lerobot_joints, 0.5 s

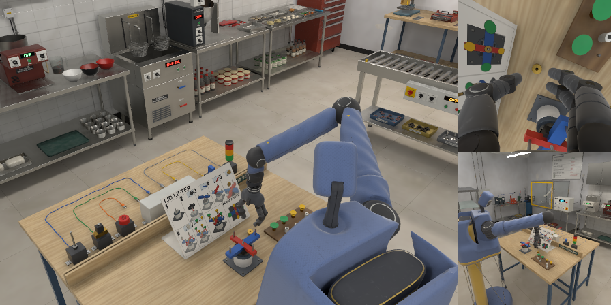R joints 111 36 -120 121 -66 1 -36, 661 -163 100, 8 1 -100, -88 -46 -7, 48, tips 0 -36 177, 15 35 178, -15 34 178. Torso joints 729. Base. Camera -509 672 1372, 72 -44 -53, -53 -85 -1
{"j1.pos": 110.5, "j2.pos": 36.3, "j3.pos": -119.8, "j4.pos": 121.4, "j5.pos": -66.0, "j6.pos": 0.7, "j7.pos": -35.8, "grip.pos": 32, "thumb_x.pos": 0.0, "thumb_y.pos": -35.9, "thumb_z.pos": 176.6, "index_x.pos": 15.2, "index_y.pos": 35.0, "index_z.pos": 178.5, "middle_x.pos": -15.2, "middle_y.pos": 34.4, "middle_z.pos": 177.9, "t1.pos": 729.5, "forward.pos": 0.0, "left.pos": 0.0, "turn_left.pos": 0.0}

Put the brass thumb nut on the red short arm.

{"j1.pos": 107.6, "j2.pos": 34.0, "j3.pos": -121.4, "j4.pos": 116.6, "j5.pos": -66.0, "j6.pos": 4.6, "j7.pos": -48.3, "grip.pos": 32, "thumb_x.pos": 0.0, "thumb_y.pos": -35.8, "thumb_z.pos": 176.7, "index_x.pos": 15.2, "index_y.pos": 35.3, "index_z.pos": 178.4, "middle_x.pos": -15.2, "middle_y.pos": 34.0, "middle_z.pos": 177.8, "t1.pos": 729.6, "forward.pos": 0.0, "left.pos": 0.0, "turn_left.pos": 0.0}
